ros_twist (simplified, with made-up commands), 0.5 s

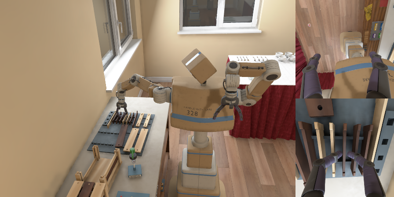R -279 -675 45, 8 -8 -99, -6 -99 8, 12, tips 0 -15 146, 0 14 147. L 250 132 438, 0 0 -100, 0 -100 0, 126, tips 0 75 146, 0 -74 147. Base. Camera 1462 -80 1271, -85 -17 -50, -16 98 -6

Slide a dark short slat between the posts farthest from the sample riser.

right_twist: {linear: {x: -0.001, y: 0.000, z: 0.000}, angular: {x: 0.00, y: 0.00, z: 0.00}}
right_gripper: {position: 0.003}
right_thumb: {thumb_x: 0.000, thumb_y: 0.010, thumb_z: 0.000}
right_index: {index_x: 0.000, index_y: -0.011, index_z: 0.000}
left_twist: {linear: {x: 0.000, y: 0.000, z: 0.000}, angular: {x: 0.00, y: 0.00, z: 0.00}}
left_gripper: {position: 0.126}
left_thumb: {thumb_x: 0.000, thumb_y: 0.000, thumb_z: 0.000}
left_index: {index_x: 0.000, index_y: 0.000, index_z: 0.000}
cmd_vel: {linear: {x: 0.000, y: 0.000}, angular: {z: 0.000}}
